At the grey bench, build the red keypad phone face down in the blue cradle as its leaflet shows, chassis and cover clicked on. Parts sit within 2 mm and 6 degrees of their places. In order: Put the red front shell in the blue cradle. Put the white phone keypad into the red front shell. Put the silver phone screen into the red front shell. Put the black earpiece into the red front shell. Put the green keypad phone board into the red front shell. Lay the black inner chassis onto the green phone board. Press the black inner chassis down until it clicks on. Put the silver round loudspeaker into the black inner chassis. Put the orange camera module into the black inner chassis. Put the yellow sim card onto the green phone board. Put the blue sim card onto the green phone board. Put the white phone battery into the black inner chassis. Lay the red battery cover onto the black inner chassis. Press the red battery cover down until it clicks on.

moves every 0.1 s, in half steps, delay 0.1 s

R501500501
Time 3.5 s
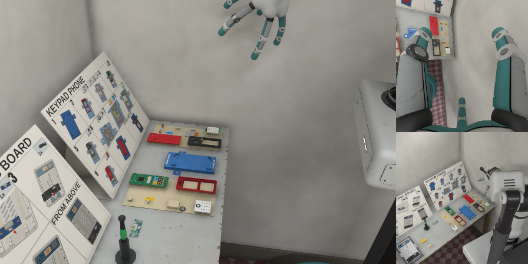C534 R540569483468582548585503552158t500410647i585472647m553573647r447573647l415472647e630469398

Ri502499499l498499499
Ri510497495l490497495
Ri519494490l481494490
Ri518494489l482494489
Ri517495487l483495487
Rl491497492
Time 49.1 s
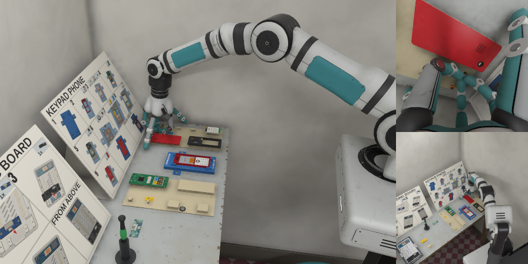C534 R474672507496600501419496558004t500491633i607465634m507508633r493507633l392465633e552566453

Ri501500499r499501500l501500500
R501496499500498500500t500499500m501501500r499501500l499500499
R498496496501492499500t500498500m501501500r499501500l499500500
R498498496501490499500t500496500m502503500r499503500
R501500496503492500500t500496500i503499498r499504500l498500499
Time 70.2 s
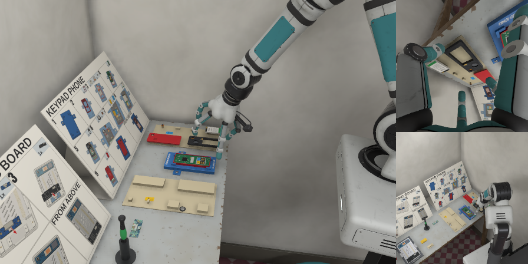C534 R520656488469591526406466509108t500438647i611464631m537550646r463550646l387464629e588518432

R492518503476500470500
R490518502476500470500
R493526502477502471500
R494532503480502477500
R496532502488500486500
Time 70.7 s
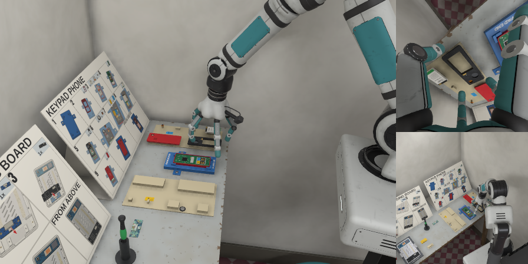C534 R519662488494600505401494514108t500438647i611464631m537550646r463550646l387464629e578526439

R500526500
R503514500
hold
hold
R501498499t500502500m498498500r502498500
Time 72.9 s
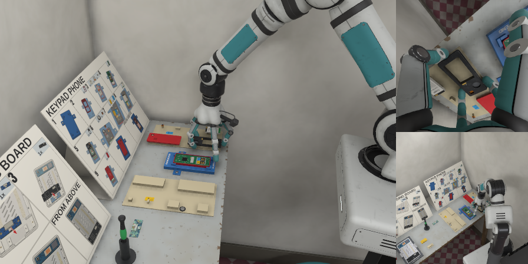C534 R518668488500600500401500514090t500448646i606466635m532543647r468543647l394466635e573531443

hold
hold
R501486499
R498472493
R490468472
R479474446
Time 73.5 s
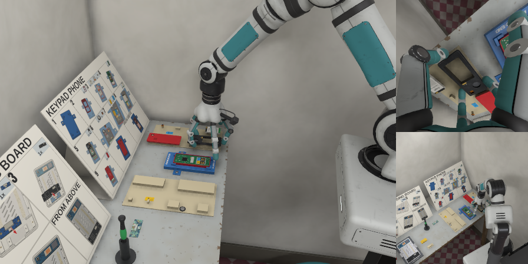C534 R518664486500600500401500514090t500448646i605466635m532543647r469543647l395466635e575529440

R469482424
R467490414500498500500
R469492421
R475494435
R485506457
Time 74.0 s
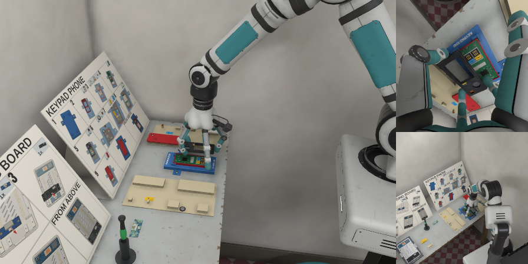C534 R509660466500600501401500513090t500448646i605466635m532543647r469543647l395466635e573526430

R493516478
R498512493
hold
R501498501m497499500
hold
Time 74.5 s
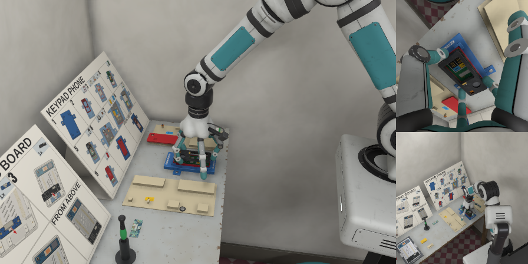C534 R508663461500600500401500513090t500448646i605466635m532543647r469543647l395466635e571527430

hold
R501504499
R501510499
R500512500
R501508501t500501500r501499500
R503504500m499500500
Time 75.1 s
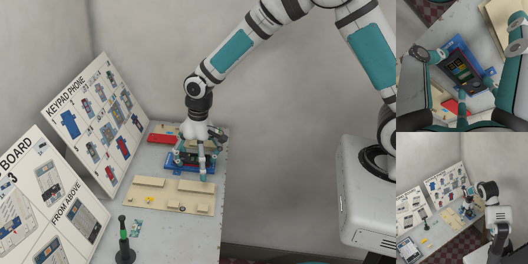C534 R507665461500600500401500513090t500448646i605466635m532543647r469543647l395466635e570528430

R503502500t500499500m500501500r500501500
Rm501501500r500501500
Rt500499500m501501500
Rt500498500m501501500r499501500
Rt500497500m502503500r498503500
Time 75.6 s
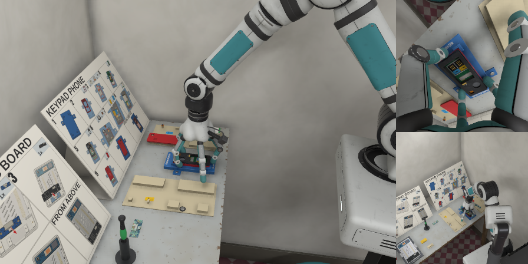C534 R507666461500600500401500513093t500447646i605466635m533545647r468544647l395466635e570528430

Rt500496500r498504500
Ri502499498r499502500l498499498
Ri505498496l495498496
Ri505498496l495498496
R500496500i504499497m499500500l496499497
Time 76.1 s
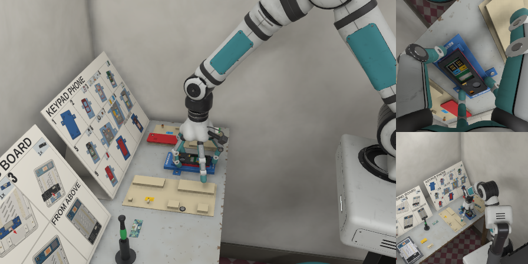C534 R507666461500600500401500513100t500443646i608465633m535547647r466547647l392465633e570528430

R497478500500500503500i503499497l497499497
R489462503500500506500l497499498
R462466506502500515500
R434478510504500522500i501500499
R428486511503500524500i501500500
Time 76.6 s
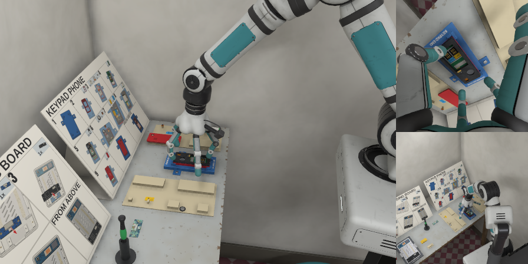C534 R498659462490599502401490513100t500442646i612463629m534547647r466547647l387463629e571527429

R438490509502500521500
R459498506502500515500
R478510504500500508500
R493516502
R500516500500500503500
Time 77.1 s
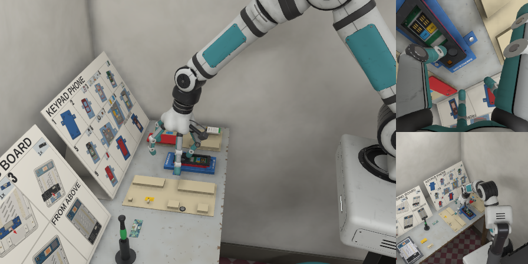C534 R488660464479598503403479513100t500442646i613463629m534547647r466547647l387463629e568529430

R501520501
R500524500t500499501
R500524500
Rt500498502
hold
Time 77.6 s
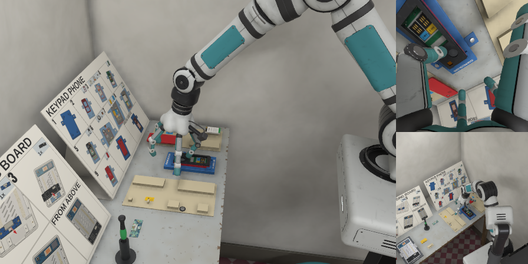C534 R488661464481598503403481513099t500444645i613463629m534547647r466547647l387463629e567530430

hold
R501502499t500496503
R508482494t500501502m499499500r501499500
R529478477t500505500m497496500r503496500
R550478462502496507500t500510499m495493500r505493500
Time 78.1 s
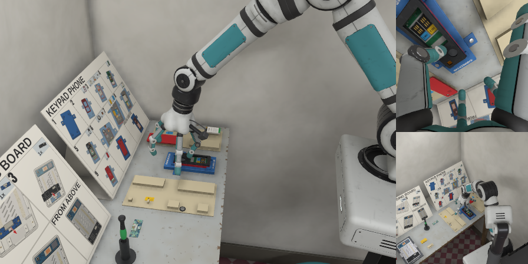C534 R490658462479598503403479513096t500445647i613463629m533546647r467546647l387463629e571527428

R561488453504482504500t500511499m494491500r506491500
R556498453509464502500t500511496m494491498r506491498
R541502464511450502500t500511492m493490494r507491494
R527500473514442502500t500511489m493491491r507491490
R517500478514440502500t500510490m494491489r506491488
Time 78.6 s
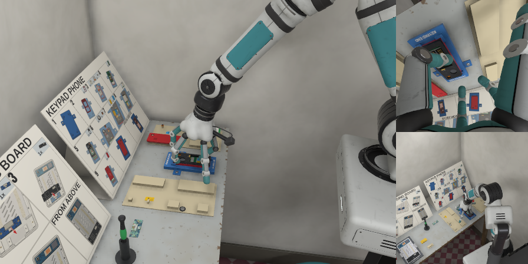C534 R502657452475597503405476482064t500461641i613463629m524533643r476533643l387463629e579520423

R512500478514438502500t500509494m494492492r506492492
R507500477517438502500t500505499m500499500r500499500
R506500476519438503500t500505499i498501502m497495499r503495499l502501502
R503500473519438503500t500494503i500500499m499499498r501499498l500501500
R500500467517440502500t500496499i500500499l500500499
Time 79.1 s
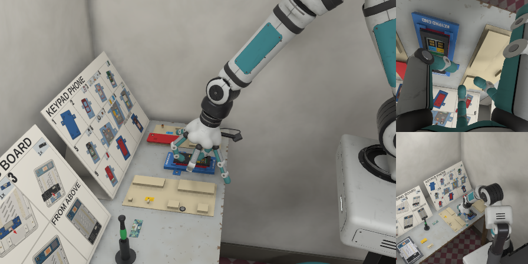C534 R504657445471596503433482428042t500473634i612464630m518524635r482524635l388464630e582518420

R498500463519440503500t500500499m499499499r501499499l499499499
R496500459519440503500t500504498l499499499
R494500446519442503500t500502498i501500500m498497498r502498498
R492500434516448503500t500502500i499500501m499499500r501499500
R493500427511466502500t500501500i500500501l499500499
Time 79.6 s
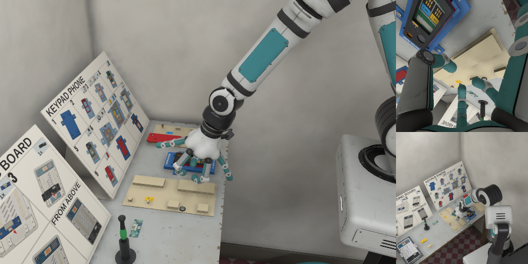C534 R502658432467594503483497401040t500471632i613463628m516522632r484522632l388464630e582517416

R493500427504484501500
R494500432501494501500
R496500442
R496498453
R498498466
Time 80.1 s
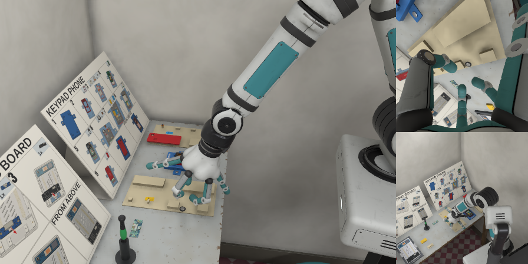C534 R500658414466594503495501400039t500472633i613463629m516522633r484522633l389464631e581517409

R500498482
hold
hold
hold
hold
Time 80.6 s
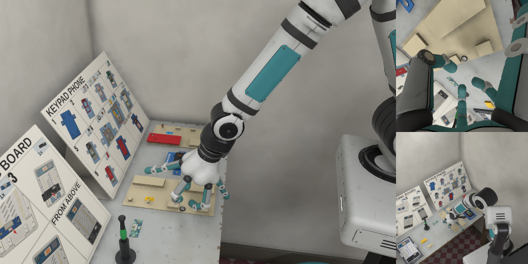C534 R500658411466594502495501400039t500472633i613463629m516522633r484522633l389464631e581517407

hold
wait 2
R500510503501500487500t500504500m498497500r502497500l498499498
R496522504503500476500t500505500m497495500r503496500
R493528507506502473500t500505500r503496500
R495528506506502473500t500504500m497496500r503496500
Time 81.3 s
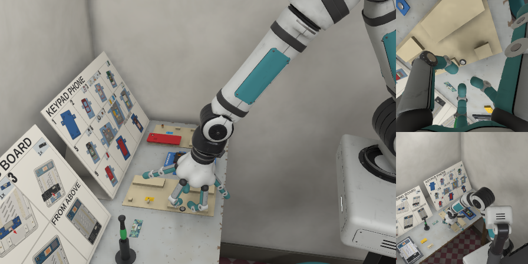C534 R499662411477597504495503400032t500476633i613463629m514519633r486519633l388464630e577519407

R495532506503500473500t500503498i498500501m497497498r502497498l500501500
R496534504503500476500t500501500i500499500m499499500r501499500l499500499
R499532504502502486500t500501499i500500499m499498499r501499499l499500499
R501524501t500504497i497501503m497496497r503496497l501500500
R501512501500500500500t500501500i499501501m500499500r500499500l498499498
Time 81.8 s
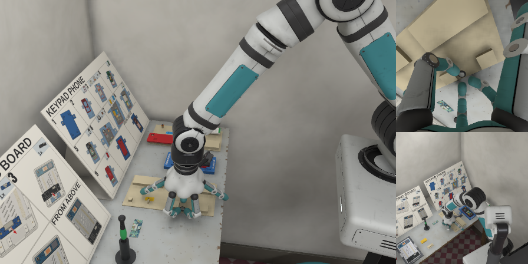C534 R498672412497600507495507400022t500481631i610464631m511515632r489515631l390465632e563529406

Rt500499502i503499497m501501501r499501501l496499496
Ri504499496l497499497
Rm501502501l497499497
Rt500501500m499500501r501499501
Rt500505500m497497501r502497501
Ri503499497r503496500
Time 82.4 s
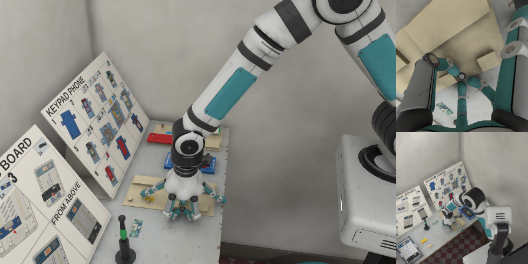C534 R498672412497600507495507400023t500480633i610464632m511515632r488516632l390464632e563529406

Rt500505500m497496500r503496500
Rt500505500m497496500r503496500l498499498
Rt500505500m498496500r503496500
Rt500501500m500500501r500499500
Rt500502497i501500499m499499498r501498498l500500499
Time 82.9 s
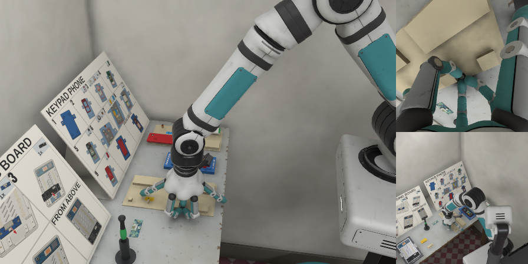C534 R498672412497600507495507400011t500487634i610464632m507511633r492511633l389464631e563529406

Ri499500500l502500501
Ri499500501l502501502
Rm500499500r501499499
hold
Ri500500499l500500499
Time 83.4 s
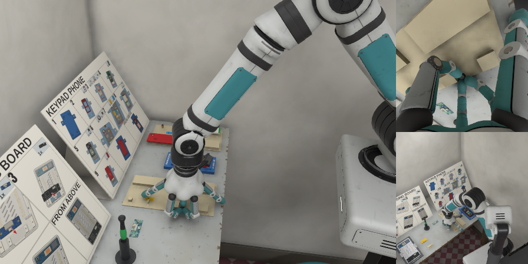C534 R498672412497600507495507400011t500486633i607465634m507511632r492511633l392465634e563529406

R501498501
R501486501i499501501
R502472504i497501503
R502462521
R502462545i498501501m499499499
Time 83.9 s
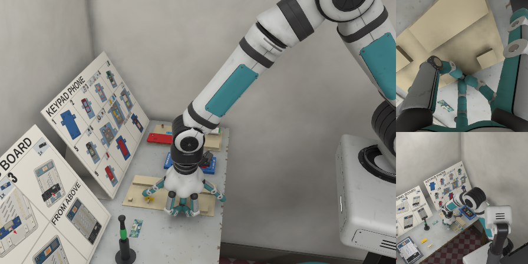C534 R498668413497600507495507400011t500487632i606466635m508511633r492512633l396467637e566526407

R501472574499500499500i501500499
R499486594
R498492603499500499500t500502499i499500501
R500492605497500500500
R502492602
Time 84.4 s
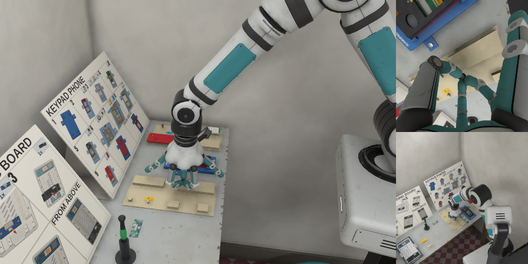C534 R498663433498600506495506400011t500487632i606466635m508511633r492512633l396467637e568526416

R501492598500500500500i500500499
R499492585
R501496568500500500500i500500499
R502508542
R501516523
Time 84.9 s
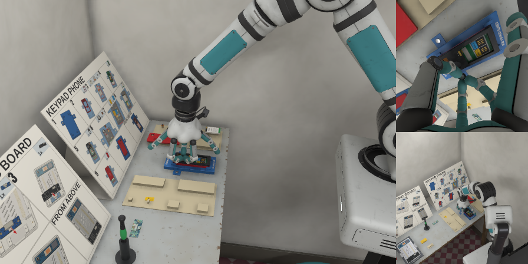C534 R497662458498600504495504400011t500487633i604466636m508511633r492512633l396467637e567529427

hold
R501502501
hold
hold
R500504500499500499500
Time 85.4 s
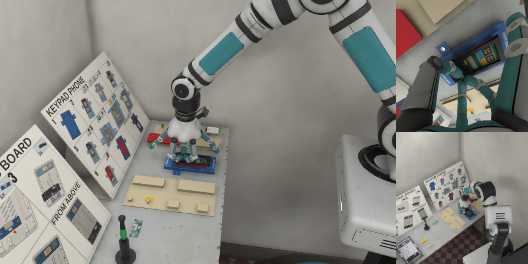C534 R497664460498600505495504400011t500487633i603466636m508511633r492512633l396467637e566530429

R500508500496500499500i500500501m498498498
R500508500
R503506500t500501499m499499498r500499499l497499497
R503506500i499500500m500499500r500499500l499500499
Rt500499500i501500499m501500500r500501500l499500500
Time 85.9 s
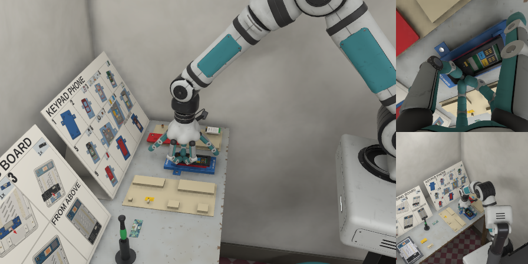C534 R497666460499600503495503400011t500486633i604466637m508511632r492511633l397467638e565532429

Ri500500499m501501500
Rt500499500r499502500
Rt500498500m501502501
Rt500496500m503504501r497504501l501500501
Rt500495500m503505501r497505501
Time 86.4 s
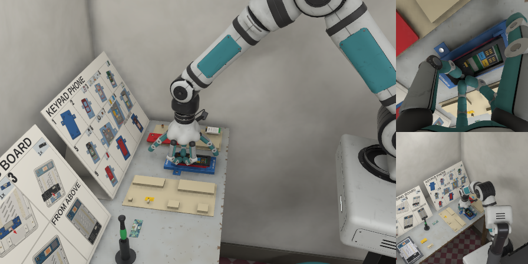C534 R497667460499600503495503400015t500484633i603466636m508512632r491513632l396467637e564532430

Rt500497500m504505501r497505501l501500501
Rt500499500r497504501l499500500
hold
R503496500m502502502
R502478504500506500500m501502502r499501501
R499458513502518504500t500502500i510497493m500500501r500499500l490496491
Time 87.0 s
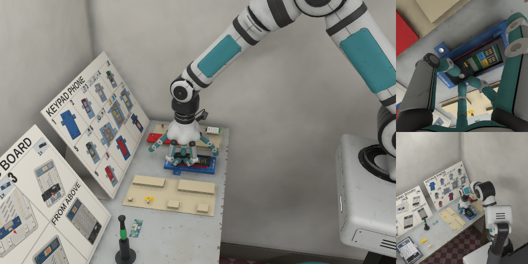C534 R497666460499600503495503400024t500481633i603466636m512516632r488518633l397467638e565532430

R493462532503542508500m498497500r503496500
R490476547504566514500t500503498i505498496m497496497r502497498l492497493
R487486553504576517500t500501500i501499499m499498499r501499500l495498495
R487488553502576518500r500500499l497499497
R487488556501576520500t500503498i499501501m498497498r502497498l499500499
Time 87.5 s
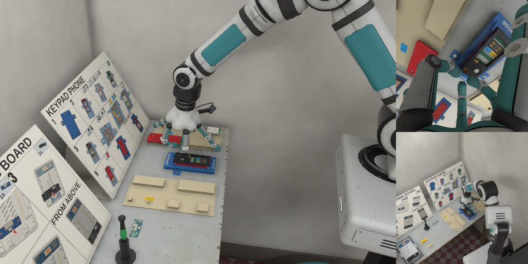C534 R494659471490599508445502417019t500484632i612463630m510514632r489515632l389464631e569529432

R487488556498576520500t500500501i500501500m499500500r500499500l498500498
R489488554497576521500t500501500m499499500r500499500
R488490552496574523500t500498501i501499498m500501501r500500501l496499496
R487490553494574524500i501499499
R487488553493574526500l496498496
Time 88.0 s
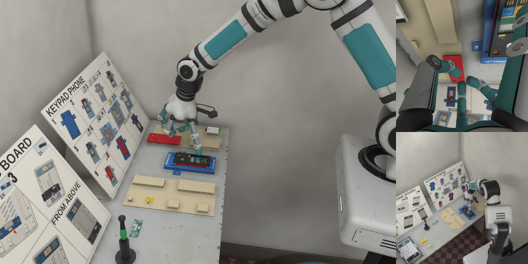C534 R490656485480597515406486467017t500485632i612464630m509513632r490514632l390465632e570530435

R487488553490572529500
R487488553489572530500
R489488554487572529500l499500499
R489488554486570530500
R488490549484564529500l499500499
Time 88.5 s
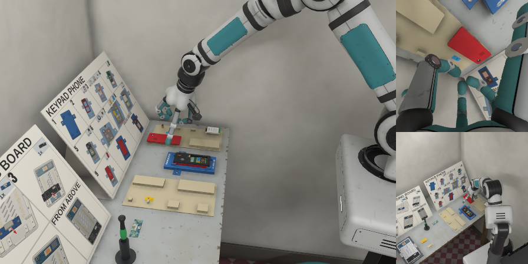C534 R486653500469592524415462537017t500483632i613463629m509513632r490514632l388463630e571532440

R491490543486554528500
R497494524492532517500
hold
R501498499
R500498500500500500500
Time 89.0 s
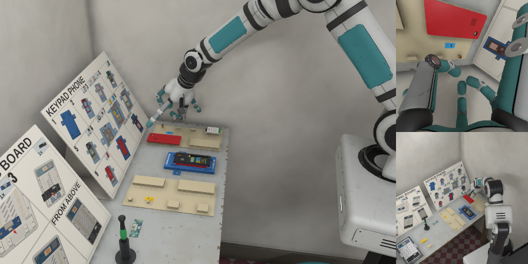C534 R483652509463588528444454569017t500483632i613463629m509513632r490514632l389464631e571533443

hold
R500500500500500497500
R494510503495500488500
R488524508489502476500
R485530511486502471500
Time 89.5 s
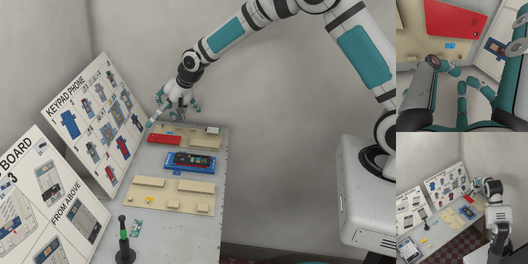C534 R483653509466590527443458570017t500483632i613463629m509513632r490514632l389464631e569535444

R485530511486502468500
R486530509486502468500
R486532509486502471500
R488534511489502474500
R490536508490502478500
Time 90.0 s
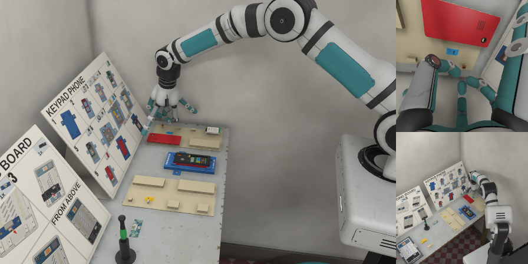C534 R479663512497599513436488576017t500483632i613463629m509513632r490514632l389464631e555559452

R494530503494502486500
R500522500
R503510500
hold
hold
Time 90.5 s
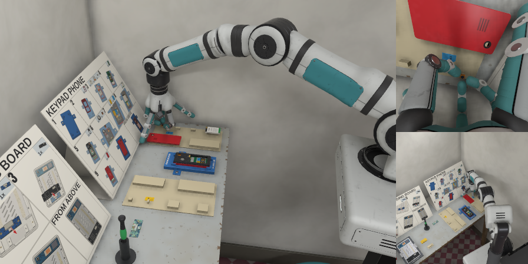C534 R478670513506599509436497577017t500483632i613463629m509513632r490514632l389464631e551568453

Rt500501500m500499500r501499500
R501498499t500505500m498496500r503496500
hold
Rt500505500m497496500r503496500
Rt500505500m497496500r503496500
Rt500505500m497496500r503496500
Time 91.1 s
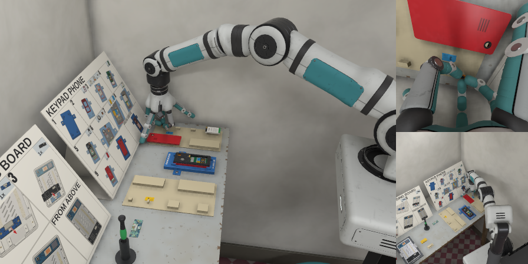C534 R478670513506599509436497577007t500489632i613463629m507509633r493510633l389464631e552568453

Rt500500499m499500499r501499499
Rt500501498i497501503m499499498l501500500
Ri496502504l502500501
Rl502500501
Ri497501502
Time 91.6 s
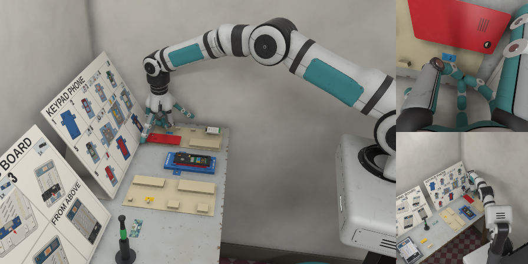C534 R478670513506599509436497577006t500490632i611464631m507509633r493509633l392465634e552568453

Rl498500498
Ri498500502
Ri496501503l497499497
hold
R501500499
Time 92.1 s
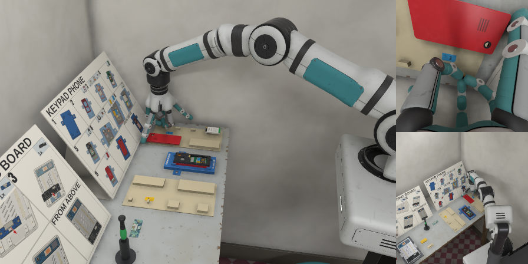C534 R478670513506599509436497577006t500490632i606465635m507509633r493509633l397466637e552568453

hold
hold
R501486499
R504472496
R510464477
R517466454
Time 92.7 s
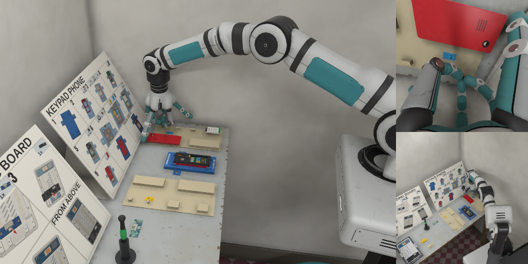C534 R478667512506599509436497577006t500490632i605466636m507509633r493509633l397466637e552566453

R526476426
R533488406497502500500
R536494400i499500501
R537496402497502500500
R536496403
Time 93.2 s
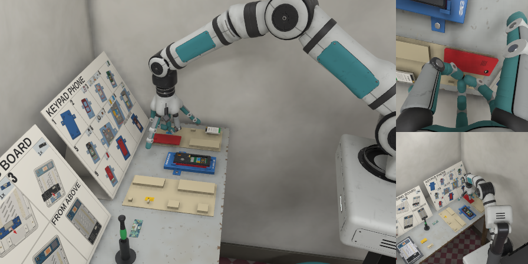C534 R486662489505600508436497577006t500490632i604466636m507509633r493509633l397466637e558543440

R535496408497502500500
R530496419
R524498435
R516508458499500501500
R510518480
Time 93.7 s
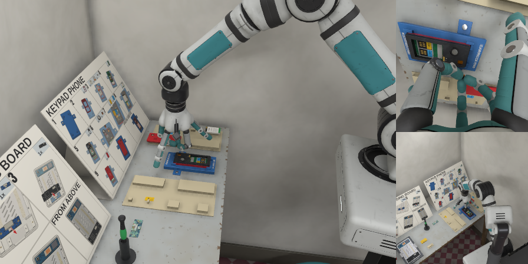C534 R494662467505600508437497578006t500490632i603466637m507509633r493509633l397466637e563534431

R505512494
hold
hold
hold
hold
R500504500499502499500
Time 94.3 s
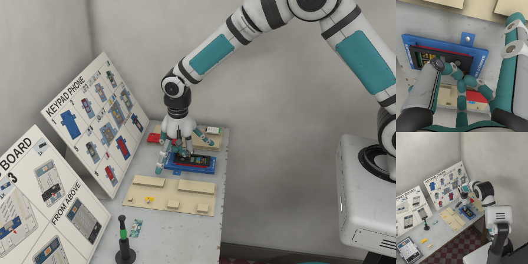C534 R495664466504600507437497578006t500490632i603466637m507509633r493509633l397466637e562535431

R500510500
R500510500
R503506500l496499497
R503504500t500501500m499500500l499500499
Rt500499500m500501500r500501500l501500500
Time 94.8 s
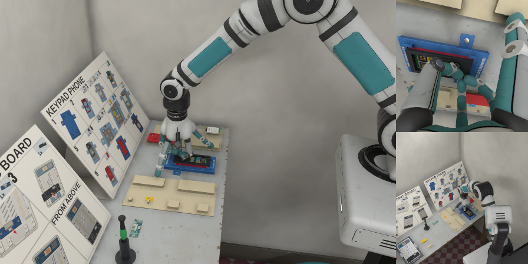C534 R494667466505600506438498579006t500490632i603466637m507509633r493509633l396466637e561536431

Rm501501500r499501500l501500501
Rt500498500
Rt500498500m501502501r499502500
Rt500496500m502503501r499503500l501500501
Rm503504501r499502500
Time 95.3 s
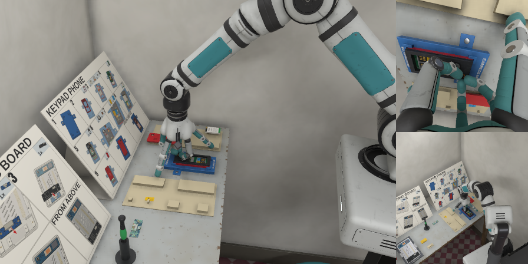C534 R494667466505600506438498579009t500488632i603466637m507509632r492510633l396466637e561536431

Rm503504501
hold
Rm502503501
R501496499t500497501i501500500m503504502r498502500l499500499
R501478496500498503500t500493501i505499496m505507502r496505500l495499496
R498460487499492504500t500491501i506498495m506509501r495507500l492498494
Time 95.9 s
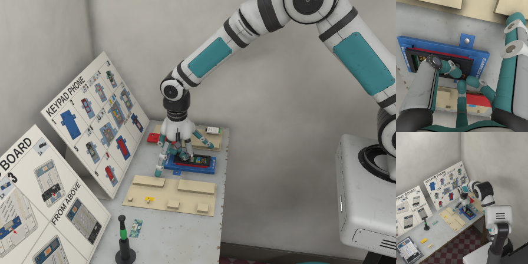C534 R494667466505600506438498578016t500485632i604466637m510513632r491512633l397466638e561536431

R487466458499474513500i506498494m503505500
R475484429501458520500t500497500i505498496m501501499l493498494
R472492415502450521500
R470492414504448522500i502499498l497499497
R470494414507448525500
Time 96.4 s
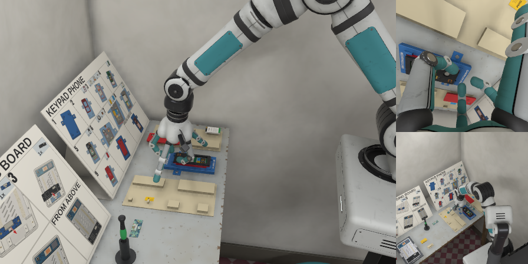C534 R488660449488599506417487553032t500476633i612463630m515520633r486519633l388464630e567528421

R472496415508450526500
R473494419510454522500l498499498
R476494428511458521500l497499497
R480496442511466518500
R485498457508476512500
